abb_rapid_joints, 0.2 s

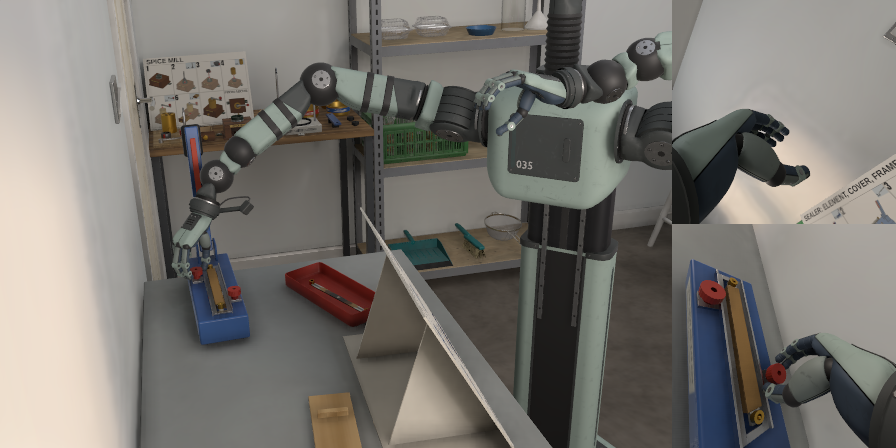R joints 128 58 -7 66 -4 -22 -51, 511 -600 83, 0 0 -100, 99 -10 0, 31, tips 13 17 104, 20 61 105, 5 61 105, -8 34 55. L joints 154 45 63 137 23 30 -32, 434 3 452, 59 -50 -64, -49 40 -77, 49, tips 12 -8 104, 17 -70 105, 4 -70 105, -11 -71 102. Torso joints 740. Base. Camera 1567 433 755, -78 -50 -37, -53 85 -4
T_ROB_R: MoveAbsJ [128.4,57.8,-7.0,65.8,-4.4,-22.1,-51.3], vmax, fine, tool0;
T_ROB_R: g_MoveTo 31.3;
T_ROB_R: Set_thumb [12.8,17.2,103.9];
T_ROB_R: Set_index [19.6,61.1,104.9];
T_ROB_R: Set_middle [5.3,61.1,104.7];
T_ROB_R: Set_ring [-8.1,33.9,55.1];
T_ROB_L: MoveAbsJ [154.2,45.2,63.2,137.3,22.9,30.1,-32.5], vmax, fine, tool0;
T_ROB_L: g_MoveTo 49.1;
T_ROB_L: Set_thumb [12.4,-8.5,104.1];
T_ROB_L: Set_index [17.3,-70.1,105.3];
T_ROB_L: Set_middle [3.8,-70.3,105.4];
T_ROB_L: Set_ring [-10.7,-71.1,102.1];
Set_torso [740.0];
Set_base [0.0,0.0,0.0];

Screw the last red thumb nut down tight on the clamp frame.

T_ROB_R: MoveAbsJ [128.2,57.9,-6.9,65.7,-4.3,-22.1,-51.1], vmax, fine, tool0;
T_ROB_R: g_MoveTo 29.9;
T_ROB_R: Set_thumb [13.0,17.5,103.9];
T_ROB_R: Set_index [19.6,60.1,105.4];
T_ROB_R: Set_middle [5.3,59.6,105.2];
T_ROB_R: Set_ring [-8.1,34.0,54.4];
T_ROB_L: MoveAbsJ [154.2,45.0,63.3,137.2,22.9,30.1,-32.5], vmax, fine, tool0;
T_ROB_L: g_MoveTo 49.5;
T_ROB_L: Set_thumb [12.5,-8.3,104.1];
T_ROB_L: Set_index [17.3,-70.3,105.3];
T_ROB_L: Set_middle [3.8,-70.5,105.4];
T_ROB_L: Set_ring [-10.7,-71.3,102.1];
Set_base [0.0,0.2,0.0];
